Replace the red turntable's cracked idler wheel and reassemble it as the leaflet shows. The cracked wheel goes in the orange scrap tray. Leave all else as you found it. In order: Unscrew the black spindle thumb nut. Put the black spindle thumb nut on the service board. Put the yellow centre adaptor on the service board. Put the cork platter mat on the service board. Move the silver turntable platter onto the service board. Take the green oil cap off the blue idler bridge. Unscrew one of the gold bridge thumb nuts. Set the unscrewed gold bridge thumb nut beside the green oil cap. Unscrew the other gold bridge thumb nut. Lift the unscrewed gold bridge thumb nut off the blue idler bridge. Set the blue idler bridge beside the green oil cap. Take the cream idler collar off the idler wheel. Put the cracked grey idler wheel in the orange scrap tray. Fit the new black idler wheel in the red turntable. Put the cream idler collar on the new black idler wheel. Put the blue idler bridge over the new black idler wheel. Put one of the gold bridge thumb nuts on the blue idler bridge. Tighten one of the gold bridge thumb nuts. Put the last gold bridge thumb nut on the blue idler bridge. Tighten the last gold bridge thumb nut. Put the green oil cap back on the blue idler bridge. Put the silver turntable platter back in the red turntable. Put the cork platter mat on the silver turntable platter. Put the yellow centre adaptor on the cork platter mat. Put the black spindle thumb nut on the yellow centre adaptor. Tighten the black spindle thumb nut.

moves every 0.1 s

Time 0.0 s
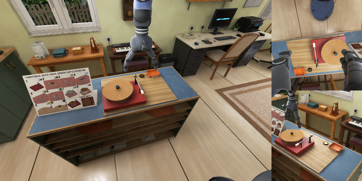C545 R505589386500600500400500492152t500408677i515590678m485590678e601473339 E496544

R499499499
R499496498
R499491498e501494501
R499484498e500486502
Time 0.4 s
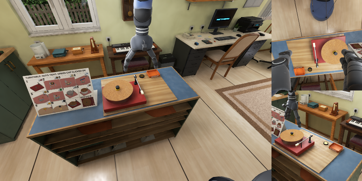C545 R505589386499600499400499492152t500408677i515590678m485590678e601474338 E496544

R498477499e500481502
R498473499e501479500
R499473499e501479500
R499475499e501480501
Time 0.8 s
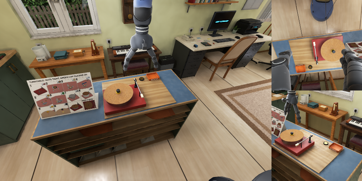C545 R505587386499600499400499492152t500408677i515590678m485590678e601473338 E496544

R499477499e501481502
R499477499e500480501
R499478498e501481501
R499479498e501482502
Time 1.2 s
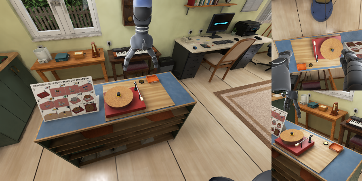C545 R505587386499600499400499492152t500408677i515590678m485590678e601474338 E496544

R499478498e501481502
R499478499e500480502
R498482499e500482503
R498488498e500489503
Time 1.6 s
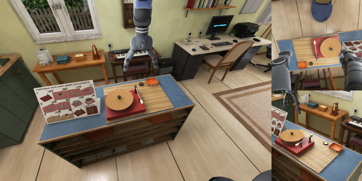C545 R505589386500600499400499492152t500408677i515590678m485590678e601474338 E496544

hold
hold
R499498499
hold
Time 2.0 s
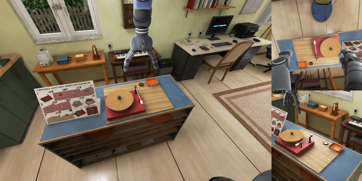C545 R505589386499600499400499492152t500408677i515590678m485590678e601473338 E496544

hold
B501503501
B506514503
B512528506
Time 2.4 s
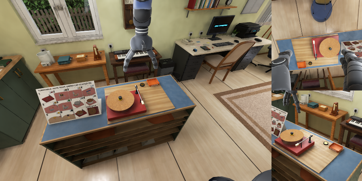C545 R504588386499600500400499492152t500408677i515590678m485590678e600473339 E496544

B516537509
B516538510
B513530507
B507516504
